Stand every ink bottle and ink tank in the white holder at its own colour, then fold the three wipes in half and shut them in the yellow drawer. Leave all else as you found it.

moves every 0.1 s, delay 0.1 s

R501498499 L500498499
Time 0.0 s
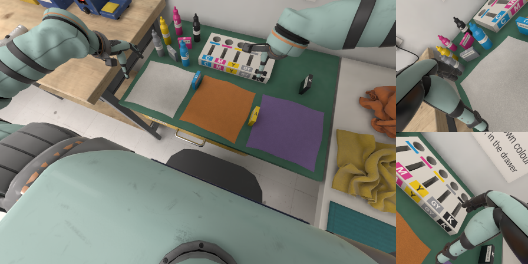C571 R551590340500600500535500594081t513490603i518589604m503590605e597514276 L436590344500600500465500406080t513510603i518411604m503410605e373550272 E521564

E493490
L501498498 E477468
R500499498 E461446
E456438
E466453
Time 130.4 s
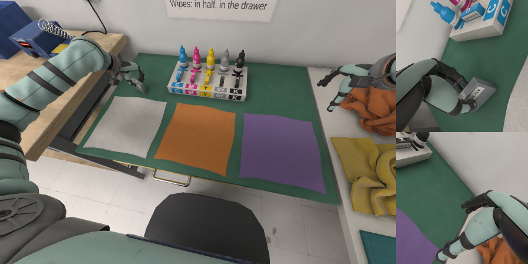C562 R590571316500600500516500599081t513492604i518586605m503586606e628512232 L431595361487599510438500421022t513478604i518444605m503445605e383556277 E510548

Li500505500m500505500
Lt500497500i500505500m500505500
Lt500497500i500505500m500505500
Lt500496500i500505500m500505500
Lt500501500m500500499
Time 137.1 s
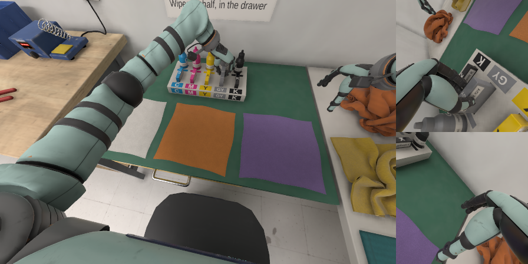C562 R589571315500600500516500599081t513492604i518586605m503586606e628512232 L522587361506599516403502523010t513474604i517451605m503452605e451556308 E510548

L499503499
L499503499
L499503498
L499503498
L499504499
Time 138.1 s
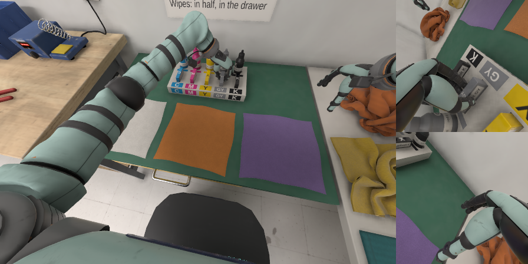C562 R589571315500600500516500599081t513492604i518586605m503586605e628512232 L522593361506599516403502523010t513474604i517451605m503452605e451559307 E510548

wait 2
Lt501490497i500506498m500504498
Lt500497499i500502499m500501499
Lt500501500i500499500m500499500
Lt500501500i500498500m500499500
Lt500502500i500498500m500498500
Lt500502500i500498500m500497500
Lt500506500i500493500m500493500
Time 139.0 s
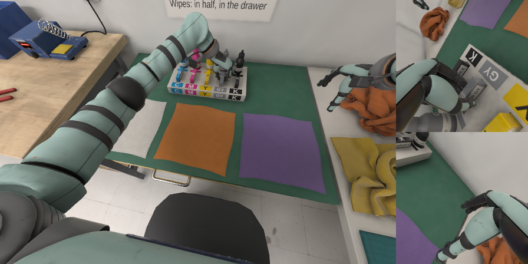C562 R589571316500600500516500599081t513492604i518586605m503586605e628512232 L522593361506599516403502523014t513476604i518449605m503450605e451559307 E510548

Lt500510500i500488500m500487500
Lt500507500
Lm501493500
hold
hold
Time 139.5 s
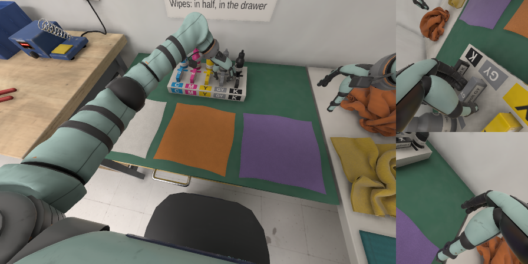C562 R589571316500600500516500599081t513492604i518586605m503586606e628512232 L522593361506599516403502523034t512485604i518438605m503437605e451559307 E510548

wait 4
L499497498
L499487498
L497477497500499500500
L492473490499493500500
L486475483498486500500
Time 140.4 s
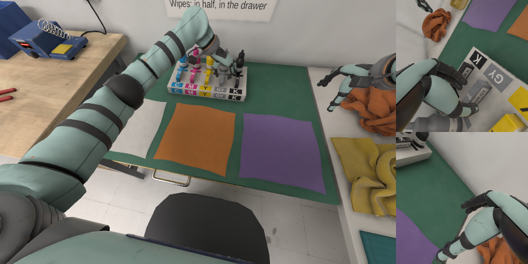C562 R589571315500600500516500599081t513492604i518586605m503586606e628512232 L522589361506599516403502523035t512485604i518437605m504437605e450557308 E510548

L482482481498483499500
L481489482498483499500
L482493484497482499500
L482495487497482499500
L482496488498483499500
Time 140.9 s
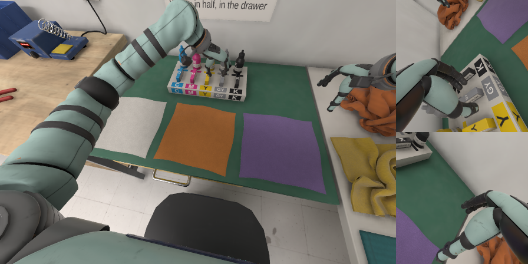C562 R589571316500600500516500599081t513492604i518586605m503586606e628512232 L513580352502599514400503492035t512485604i518437605m504437605e432558307 E510548

L482496489498483499500
L481495490497483499500
L481496490497482499500
L481497490498482499500
L481496491498483499500
